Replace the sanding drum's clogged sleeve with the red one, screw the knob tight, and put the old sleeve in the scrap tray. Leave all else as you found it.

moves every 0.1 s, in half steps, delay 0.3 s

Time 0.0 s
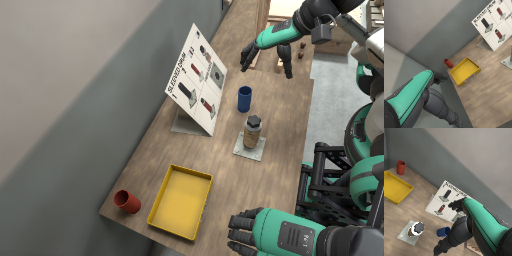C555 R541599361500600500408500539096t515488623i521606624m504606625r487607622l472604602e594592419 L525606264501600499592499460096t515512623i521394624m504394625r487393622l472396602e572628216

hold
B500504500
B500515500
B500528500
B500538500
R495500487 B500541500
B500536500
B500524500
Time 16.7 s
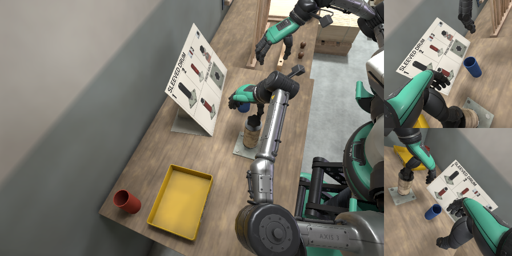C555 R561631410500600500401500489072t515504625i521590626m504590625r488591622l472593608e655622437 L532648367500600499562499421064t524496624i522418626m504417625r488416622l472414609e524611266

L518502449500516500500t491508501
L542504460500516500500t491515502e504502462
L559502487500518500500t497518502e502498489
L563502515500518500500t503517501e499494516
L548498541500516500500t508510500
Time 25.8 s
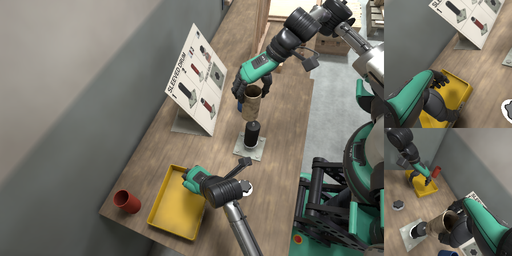C555 R533622362500600500401500484048t515514624i521578625m504577626r488570622l472572609e606608428 L489666307501600500572499431072t515497624i521410626m504409625r487409622l472408608e543625214

R447508604500514502500 L386472484498466502500
R446510602500512502500 L384472484498464502500
R448510601502514502500 L384476484500464502500
R451512595502512500500 L384478484500464502500
R460510578502510502500 L386480484500466502500
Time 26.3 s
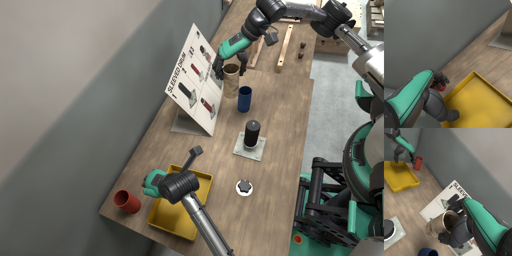C555 R519623389500600499400500496048t515515624i521578626m504577626r488570622l472572609e608612430 L460659303501600500590499456072t515497624i521410626m504409625r487409622l472408608e534622226

R470508558500508502500 L390484485498468502500
R484504530 L409492487498472502500
L435498492498478502500
R502498500 L464500495
L485500497498496502500
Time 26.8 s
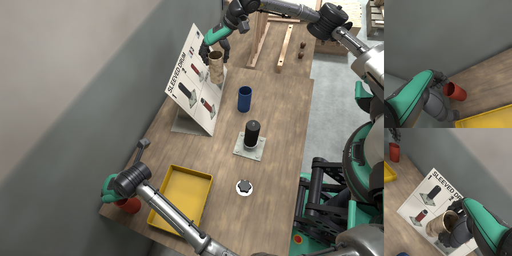C555 R508625411500600500400500505048t515514624i521578626m504577626r488570622l472572609e606614429 L431653299501600500599499484072t515497624i521410626m504409625r487409622l472408608e525619248

hold
hold
hold
hold
hold
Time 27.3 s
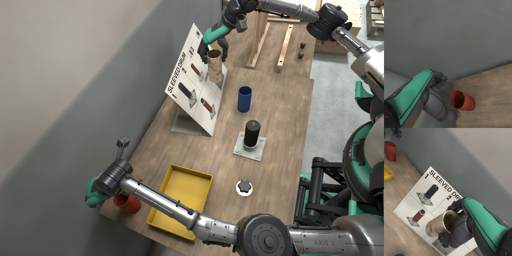C555 R508625412500600500400500506048t515514624i521578626m504577626r488570622l472572609e606614429 L422653298501600500600499494072t515497624i521410626m504409625r487409622l472408608e523618263

R500496498
hold
hold
hold
L504520499
L506542499
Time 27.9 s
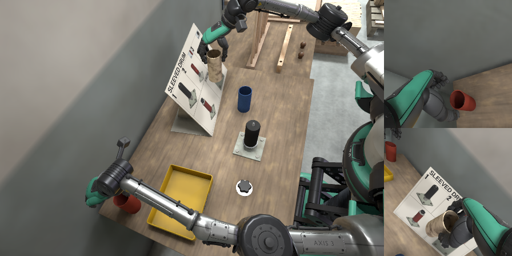C555 R507625412500600500400500506048t515514624i521578626m504577626r488570622l472572609e606614429 L422653298500600500600500494072t515497624i521410626m504409625r487409622l472408608e523618262

R502500498t501522496 L503562497e500522473
L502564498t500496500i500501500m500503500r500502500l500502501
L502560498t500491500i500507500m500508500r500507500l500508501
L502550500t500487500i500511500m500512500r500511500l500512501
L502530500t500488500i500511500m500512500r500511500l500512500
Lt500496500i500510500m500505500r500505500l500504500
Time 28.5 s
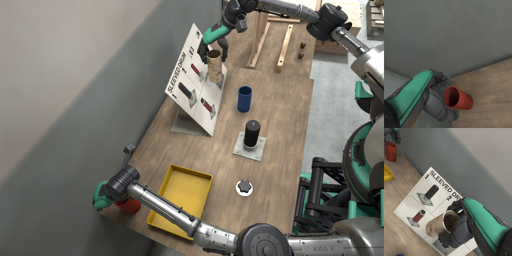C555 R507625412500600500400500506048t515514624i521578626m504577626r488570622l472572609e606614429 L423663297500600499600500494071t515496624i521410626m504410625r487410622l472408608e523622258

L500500498t500501500i500500499m501500500r500505500l500503500
Lt501494499i500502499m501501499
Lt501485498i499504499m500502499
Lt501482497i499508499m500504499
Lt501484498m500505499
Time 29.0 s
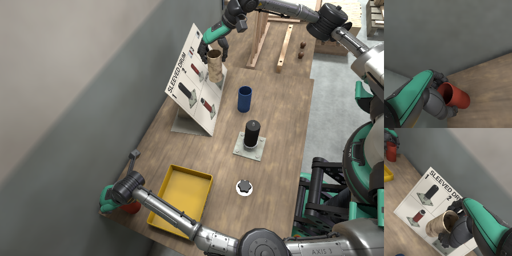C555 R508625412500600500400500506048t515514624i521578626m504577626r488570622l472572609e606614429 L423670297500600500600500494052t515488624i521421626m504421626r487422622l472421609e523625256

Lt501484498i500511499m500507499r500502500l500502500
hold
L502488502t500484498
L507466503500502500500
L523444511500508502500
L550432524500516500500
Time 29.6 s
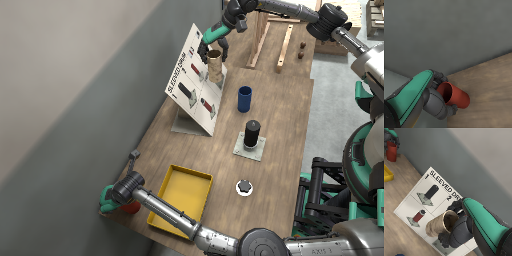C555 R508625412500600500400500506048t515514624i521578626m504577626r488570622l472572609e606614429 L423671297500600500600500494049t515484624i521420625m504421625r487426622l472424609e523625257

L574432537500520500500
L587436544500522500500e515472446
L594442547500522500500
L597448549500522498500
L599452550500522498500
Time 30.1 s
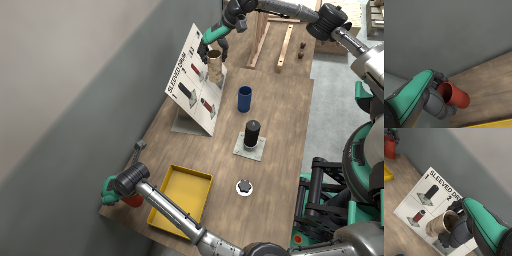C555 R507625412500600500400500506048t515514624i521578626m504577626r488570622l472572609e606614429 L432658302500600500599500486049t515484624i521420625m504421625r487426622l472425609e524621249

L599456550500522498500
L601456550500522498500
L601458552500522498500e510478488
L601460552500522498500
L601462552500522498500
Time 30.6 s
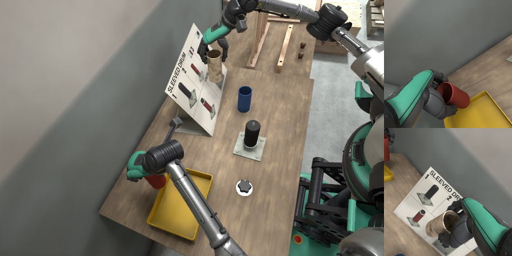C555 R507625412500600500400500506048t515514624i521578626m504577626r488570622l472572609e606614429 L455646314499600499595501468049t515484624i521420625m504421625r487426622l472425609e528617239

L604464553502522498500
L602466554500522498500
L604466553500522498500
Re500498500 L604466553500524498500e498476519
L604468553500522498500e498476521
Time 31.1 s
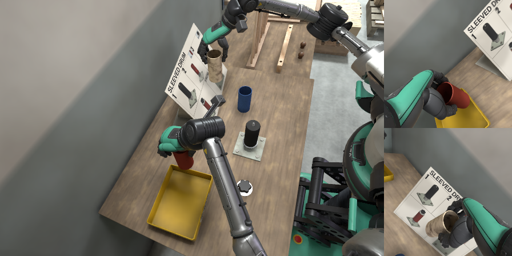C555 R508625412500600500400500506048t515514624i521578626m504577626r488570622l472572609e606613429 L480636326499600500587501451049t515484624i521420625m504421625r487426622l472425609e529612237

L603470551500522500500e498472529
L604472553500522500500
L601472552500522498500
L601478552500522498500
L599480552500522500500
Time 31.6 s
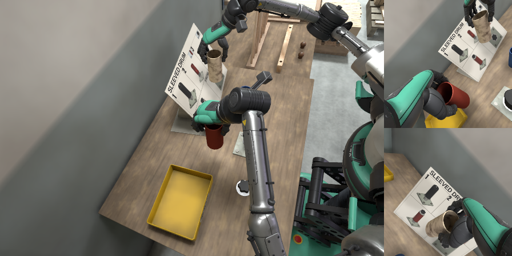C555 R508625412500600500400500506048t515514624i521578626m504577626r488570622l472572609e606613429 L506628339500600500576500435049t515484624i521420625m504421625r487426622l472425609e529607242

L589488544500518500500e501476543
L571498534500514498500e503480532
L543504521502510498500e500494518
L519502510t502483497i499510499
Ri498486498m501491497
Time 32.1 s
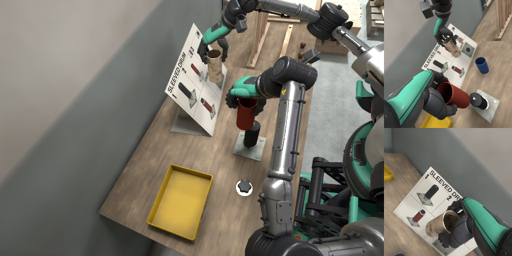C555 R507625412500600500400500506048t515514624i521578626m504577626r488570622l472572609e606613429 L531623351499600499563500423049t515484624i521420625m504421625r487426622l472425609e528601253

hold
hold
L500516500
Rt502524496m501490498 L500534500500500498500
Ri500485497 L500544498
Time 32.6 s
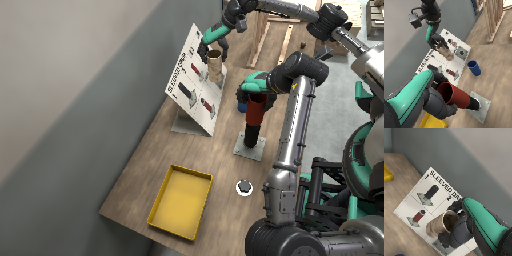C555 R507625412500600500400500506048t515514624i520578626m504577625r488570622l472572609e606613429 L537624354500600500560500420049t515484624i521420625m503421625r487426622l472425609e528600256

L500542498
Rt501524495 L502538500
L500534502
L500522500
hold
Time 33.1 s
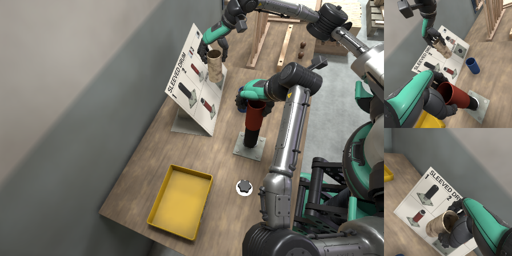C555 R507625412500600500400500506048t515514625i521577625m504576625r488570622l472572609e606614429 L537631354501600500560499420049t515484624i521420625m503421625r487426622l472425609e527604255

hold
Rt501523496i499487498m500491498
Lt500484497m501507499
L502510500
L502532500e499506496
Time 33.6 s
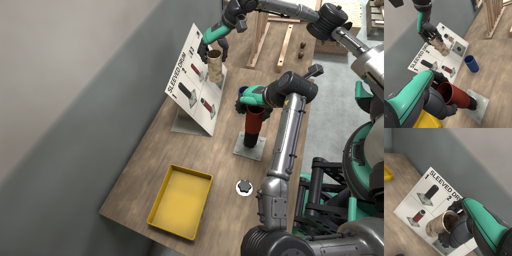C555 R507625412500600500400500506048t515514624i521577625m505576625r488570622l472572609e606613429 L537636354501600500560499420049t515484624i521420625m503421625r487426622l472425609e527606254

L500558500
L498578500
L500584500
L500580500
L500564500t501491499i500505499m500503499
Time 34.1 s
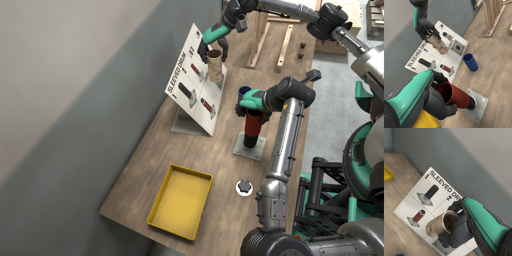C555 R508625412500600500400500506048t515514624i520578625m504576625r488570622l472572609e606613429 L537642354501600500560499420049t515484624i521420625m504421625r487426622l472425609e526607254

L500546500t500499500i500499500m500499500e498514498
L500526500t500501500r500499500l500499500
L500510500t500501500i500498500m500498500r500498500l500498500
R500498500 Lt500502500i500498500m500498500r500497500l500497500
Lt500502500i500497500m500497500r500496500l500496500
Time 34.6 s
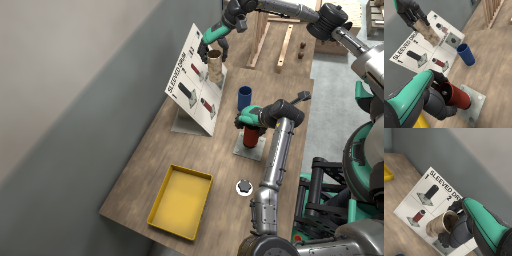C555 R507625412500600500400500506048t515514624i520578625m504576625r488570622l472572609e606613429 L537660354501600500559499420050t515485624i521420625m504421625r487426622l472425609e524615253

Lt500509500i500492500m500492500r500488500l500488500
Lt500509500i500492500m500492500r500486500l501488499
Ll501492499
Lt501503500l500496499
L500496500m500499500
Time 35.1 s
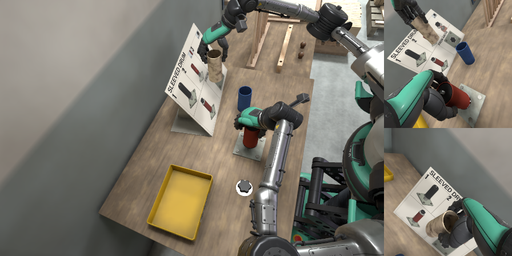C555 R507625412500600500400500506048t515514624i520578625m504576625r488570622l472572609e606613429 L537661354501600500560499420059t514490624i521415625m504416625r487420622l472418610e524615253

L500476500
Rt500523496i500487498m501491497 L502450498
L500424492500508500500
L498414480500518500500
L489432449500528500500
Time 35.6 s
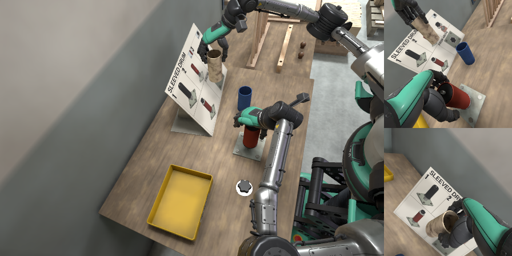C555 R507625412500600500400500506048t515514624i520578625m504576625r488570622l472572609e606613429 L537660354501600500560499420072t515497624i521410625m504410625r487410622l473409609e524615253

L482466418500536500500e526514404
L478504400500540500500
L478530400500542502500t500496500i500504500m500503500r500502500l500503501
L480550406498542500500t500494500i500506500m500505500r500504500l500505501
L481562412498540500500t500494500i500506500m500505500l500504500
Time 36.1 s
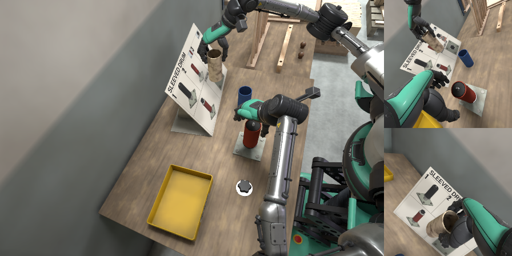C555 R508625412500600500400500506048t514514624i521578625m504577625r488570622l472572609e606614429 L535644345501600500545499411072t515497624i521409625m504410625r487410622l473409609e528613242

L483572420500540500500t500499500i500501500m500501500r500504500l500502499
L484580426500540500500t500491500i500505500m500502500r500504500l499499499
L486588437498542500500t500498500i500502500m500502500r500501500l499494498
L487590452498540500500t500492500i500505500m500503500r500502500l499497498
Rt502524496i500486498 L492582471500532500500t500502500i500499500l499498499
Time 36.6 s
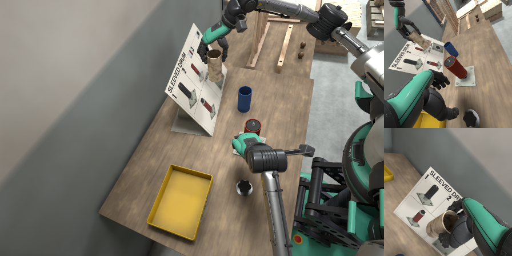C555 R507625412500600500400500506048t514514624i521578625m504577625r488570622l472572609e606614429 L530656322500600500511500401062t515492624i521415625m504415625r487414622l474417611e540625217

L495564485500522500500l499500499
L499536494l499497498
Ll499496498e498496502
Ll499495498
Ll499496498
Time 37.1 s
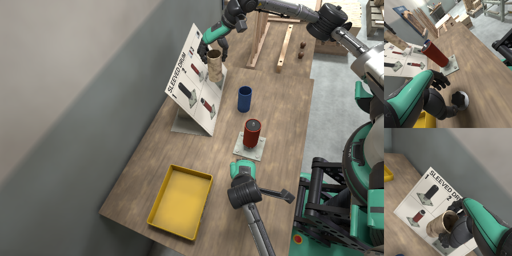C555 R507625412500600500400500506048t514514624i521578626m505577625r488570622l472572609e606614429 L527676312500600500482500402055t515488624i521418625m504417625r488417622l473419611e547631210

L502500500l499496498
L500510500l499496498
Rt503523496i499487498 L498528500l499496498
L498540500t500494500i500506500m500506500r500505500l499497498
L500544500t500488500i500512500m500511500r500511500l499502498
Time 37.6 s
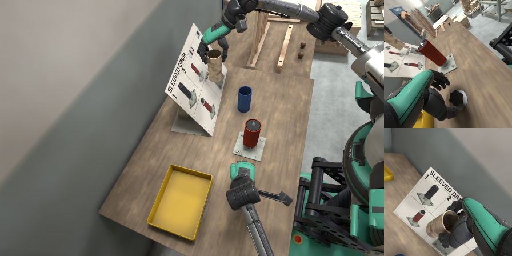C555 R507625412500600500400500506048t515514624i522577626m505577625r488570622l472572609e606613429 L527678311500600500480500402057t515489624i521417625m504417625r488417622l473418611e547630210

L500534500t500488500i500512500m500512500r500512500l499503498
Rt501524496i499486498m500491498 L500518500t500489500i500511500m500511500r500511499
Lt500496499i500501499m500500499r500504499l500506499
Lt501484496i499506498m500502498l500507500
Lt502472491i499512496m500505497
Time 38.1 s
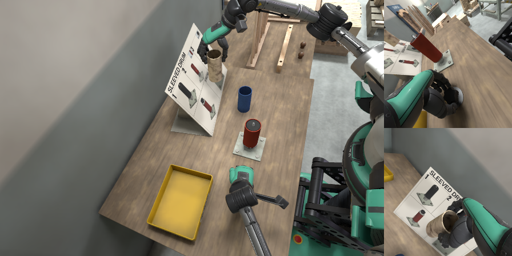C555 R507625412500600500400500506048t516514625i521578626m505576625r488570622l472572609e606613429 L527686312500600500480500402038t515480624i521427625m504427626r487426622l473421610e547632210

Lt503471491i499514497m500507498
Lt502472491i500518496m501510497r500502500l500503500
Lm501511498
Rt501522496
Li499518496
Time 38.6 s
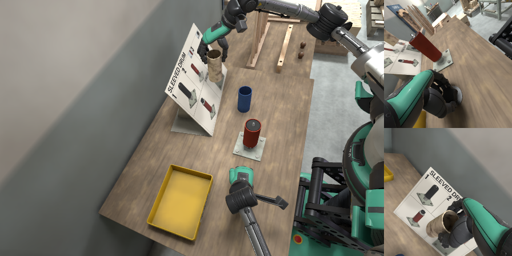C555 R507625412500600500400500506048t516514625i521578626m504577625r488570622l472572609e606613429 L527687311500600500480500402035t515477624i521427625m504426625r487430621l472428609e547632210

hold
L502490500500496500500
L502472500500488500500
L500452502500478500500
L501442506500470500500
L505438511500464500500
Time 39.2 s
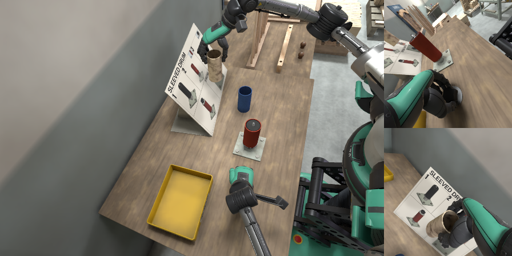C555 R507625412500600500400500506048t516514625i521578626m504576625r488570622l472572609e606613429 L527686312500600500481500402035t515477624i521427625m504427626r488432621l472430609e547632210

L505438515500460500500
L505438521500460500500
L506442525500462500500
L508444529500462500500
L509446531500460500500e469478529
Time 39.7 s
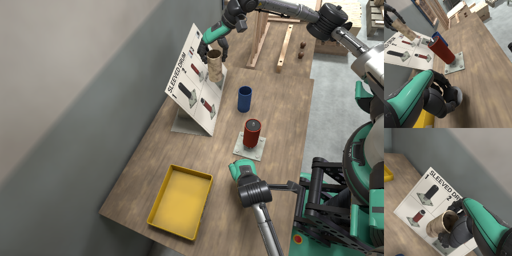C555 R507625412500600500400500506048t516514625i521578626m504576625r488570622l472572609e606613429 L528673313500600500507500400035t515477624i521427625m504427626r487432621l472430609e548629208

L510448535500460500500e463472539
L510450539500462500500
L511452543500462500500
L509454543502460500500
L512458545502460500500
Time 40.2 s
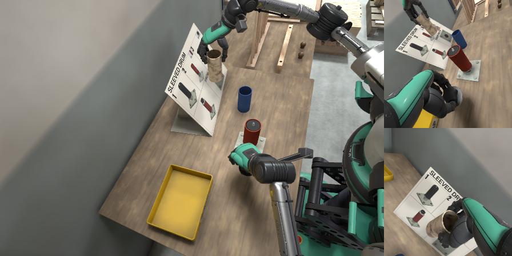C555 R507625412500600500400500506048t516514625i521578626m504576625r488570622l472572609e606613429 L529659321500600500540500408035t515477624i521427625m504427626r487432621l472430609e542625215

Rt500522496 L512460546500462500500
L513460550500462500500
L513464552500462500500
L513468552500462500500
L514472554500462500500t503473491m500511496e485454593
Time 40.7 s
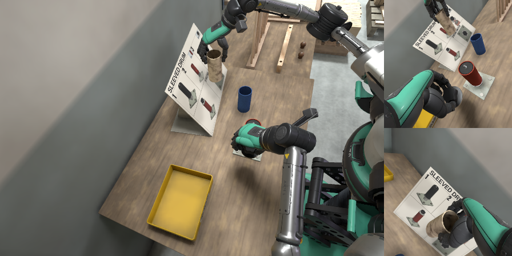C555 R507625412500600500400500506048t516514625i521578626m504576625r488570622l472572609e606613429 L532649332500600500568500427035t515477624i521427625m504427626r487432621l472430609e531617231

L514476556500460500500e494454593
L517482558500460500500e501458598
Re500498500 L513496552500464500500
L510512545500466500500
L506516529500474502500e509480549
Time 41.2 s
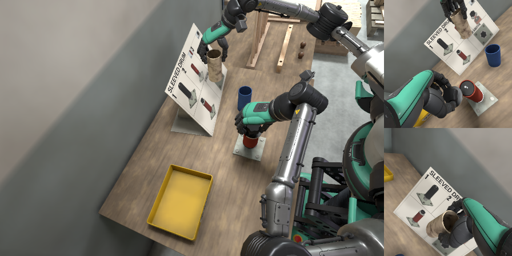C555 R507625412500600500400500506048t515514624i521578626m504577625r488570622l472572609e606613429 L535641345500600500589500454035t515477624i521427625m504427625r487432621l472430609e526606255

Le505490523
hold
hold
hold
L500504498
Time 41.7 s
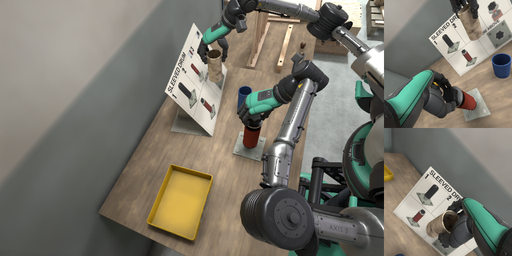C555 R507625412500600500400500506048t515514624i521578626m504577625r488570622l472572609e606613429 L537643354500600499597500477035t516477624i521427625m504427625r487432621l472430609e528601270

L498510498
L498512498
L500510498
L502514500
L502518500500506500500
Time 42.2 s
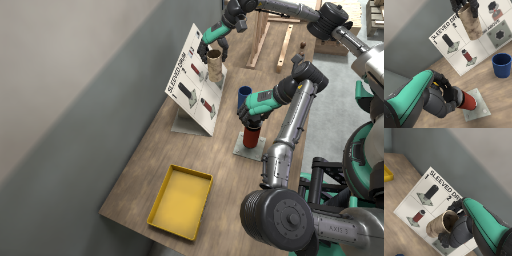C555 R507625412500600500400500506048t515514624i521578626m504577625r488570622l472572609e606613429 L537644354500600500597500477035t516477624i521427625m504427625r487432621l472430609e528601270

L500516500500546500500
L498506500500588500500e488532419
L498502498500614500500
L498502498500620500500
L498502498500622500500
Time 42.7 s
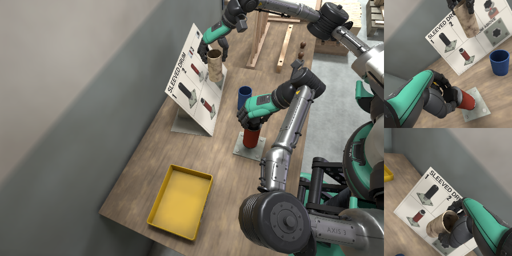C555 R508625412500600500400500506048t515514624i521578626m504577625r488570622l472572609e606613429 L537647354500600499594500467035t515477624i521428625m504427625r487432621l472430609e527604267

L498502500500614500500e498548455
L498502500502574500500
L498502500502532500500
Lt500472491
hold
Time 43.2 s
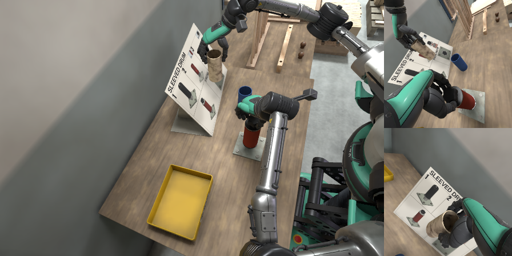C555 R507625412500600500400500506048t515514624i521578626m504577625r488570622l472572609e606613429 L537647354499600499524499403035t517477624i521427625m504428625r487432621l472430609e525616250

hold
L501500504t500486497i500509498m500505499
L502500508t501500500i500501500m500501500
L500500510t500501500i500499500m500499500r500499500l500499500
L500500510t501500500i500497500m500498500r500498500l500498500
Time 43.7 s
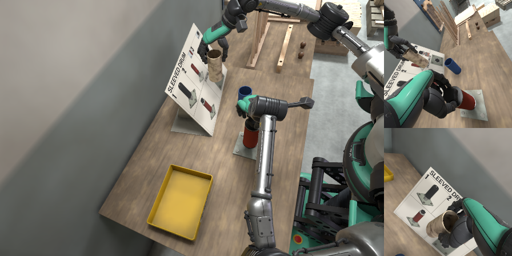C555 R508625412500600500400500506048t515514624i521578626m504577625r488570622l472572609e606613429 L537647354500600500510500400035t517477624i521427625m504428625r487432621l472430609e525617249

L494500510500498500500t500499500i500496500m500496500r500497500l500497500
L486500511500496500500t500499499i500496500m500496500r500496500l500496500
L475500518500494500500t499504499i500492500m500491500r500488500l500488500
L467502528500490500500t497504499r500488500l501490500
L470500541500488500500t497501500
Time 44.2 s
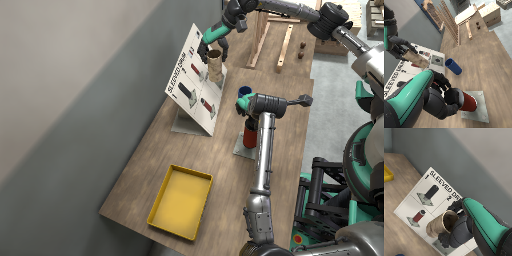C555 R508625412500600500400500506048t515514624i521578626m504577625r488570622l472572609e606613429 L536647356500600500511500401045t518485625i521425625m504425625r487430621l472428609e525617250

L481500555502486500500t497497500r500496500l500496500
L506500558502486500500t500495500
L529500549502484500500t504493501
L546498523500484500500t509493501
L553500497500484500500t512498502
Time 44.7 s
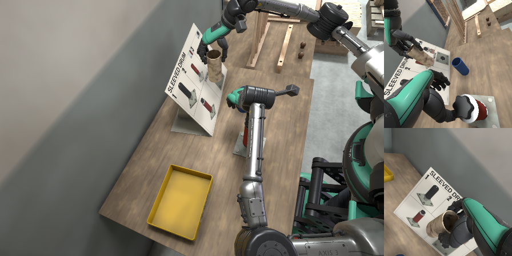C555 R507625411500600500400500506048t515514624i521578626m504577625r488570622l472572609e606613429 L529647364500600500520500402062t509494623i521418625m504417625r487417621l473416609e524617257

L540500467500484502500t512504501e504486479
L520502449500484502500t508509501e505486458
L490502445500484500500t503510500
L466500454500484500500t498510500
L447500475500484500500t495508500
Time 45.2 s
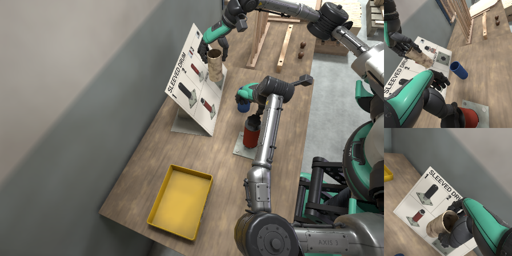C555 R508625412500600499400500506048t515514624i521578626m504577625r488570622l472572609e606613429 L539647366500600500532500405049t520481624i521418625m504417625r487417621l472415610e524614262

L440500499500484500500t493504500
L448500526500484500500t492496501
L465500545500486500500t492488501
L493500555502486500500t494483500
L523500550500484500500t501482500
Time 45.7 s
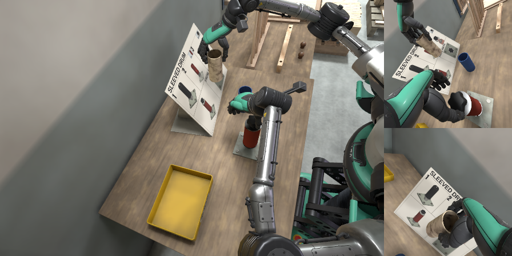C555 R508625411500600500400500506048t515514624i521578626m504577625r488570622l472572609e606613429 L530647358500600499544499410072t523504624i521418625m504417625r487417621l472415610e525614254

L547500527500482502500t506486500
L555500500500484502500t509495501e505476515
L543500470502484502500t509502501e506480490
L524500452500484500500t506508501e503490467
Rt502522496m500491498 L496502444500484500500t502512501
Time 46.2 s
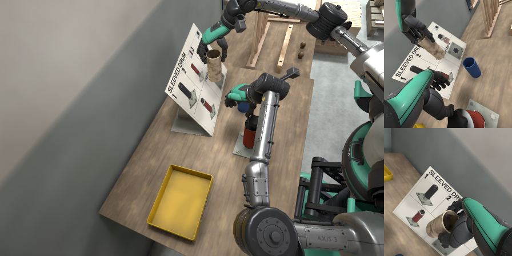C555 R507625412500600499400500506048t515514624i521578626m504577625r488570622l472572609e606613429 L531648368500600499555500417046t509479623i521418625m504417625r487417621l472415610e524612264

L472500447500484500500t496514501
L451502464500484500500t493513501
L437502485498484500500t485507501
L442502515500486500500t484496500
L457502538500486500500t485487500
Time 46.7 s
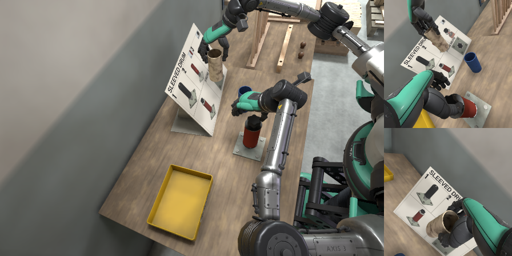C555 R508625412500600500400500506048t516514625i521578626m504577625r488570622l472572609e606613429 L534648358500600500566500425060t530492624i521418625m504417625r487417621l472415610e525609258

L487500552500486500500t494485500
L517498550500484500500t501488500
L541498528500484502500t506490501e505480542
L552500503500484502500t508497501e507476525
L548502475500484502500t508504501e504484501
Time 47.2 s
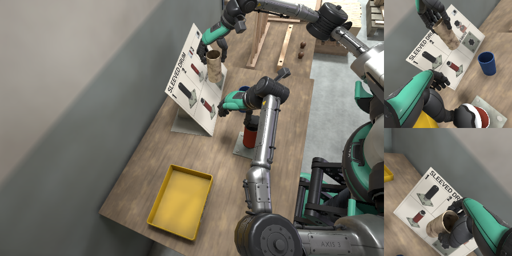C555 R507625412500600500400500506048t516514625i521578626m504576625r488570622l472572609e606613429 L524648363501600499574499433058t504490623i521417625m504417625r487417621l472415610e525610262

L535504455500484500500t507513502e502492481
L508506443500484500500t502519502
L481500439500484500500t494521502
L457502452498484500500t488516500
L441500474498486500500t485507500
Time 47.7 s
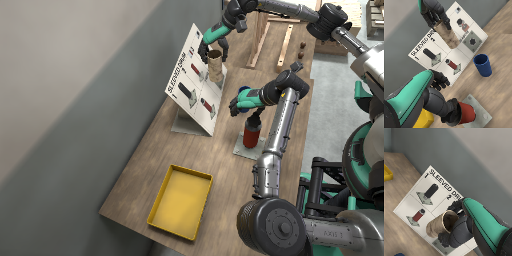C555 R508626413500600499400500506048t516514625i521578626m504576625r488570622l472572609e606614429 L534648361500600500583500444044t524477623i521418625m504417625r487417621l472415610e526606267

L442500508500486500500t487495500
L456500534500484500500t493491500
Rt500522496 L486502548500484500500t498489500
L515500548500484502500t504490500
L540500532500484502500t509493501e507484550
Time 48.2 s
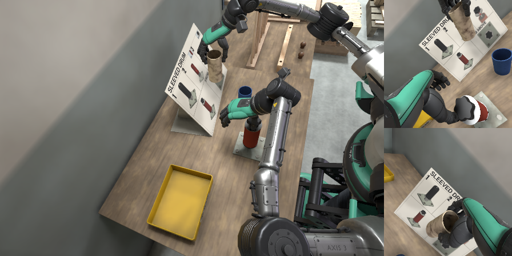C555 R507625411500600500400500506048t516514625i521578626m504576625r488570622l472572609e606613429 L523648355501600500589500455068t509500624i521417625m504417625r487417621l472415610e526607260

L554502511500484500500e508482535
L553504482500484500500t509509502
L542504460500484500500t507517502
L518504443498486500500t500521502
L499502439500486500500t493504501i500503500m500502500r500503500l500502500
